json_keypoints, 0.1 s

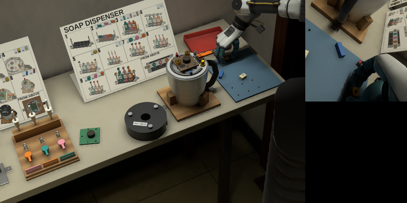R 324 -578 823, 0 0 -100, 81 59 -1, 25, tips 15 27 124, 24 66 125, 6 67 125, -10 40 64, -22 40 56. Base. Camera 206 1011 2150, 19 -69 -70, -98 -20 -7
{"arm": {"points": [324.8, -577.6, 943.4, 306.3, -591.0, 823.5, 342.3, -564.8, 823.3], "thumb": [15.0, 26.9, 124.3], "index": [23.7, 66.0, 125.2], "middle": [6.4, 66.8, 125.4], "ring": [-9.7, 40.5, 63.7], "little": [-21.8, 39.7, 56.2]}, "base": [0.0, 0.0, 0.000]}

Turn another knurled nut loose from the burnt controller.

{"arm": {"points": [325.0, -577.8, 950.2, 306.4, -591.3, 830.3, 342.6, -565.0, 830.1], "thumb": [15.1, 26.7, 124.3], "index": [23.3, 65.9, 125.4], "middle": [6.4, 66.7, 125.5], "ring": [-9.7, 40.1, 65.2], "little": [-21.4, 39.8, 57.6]}}
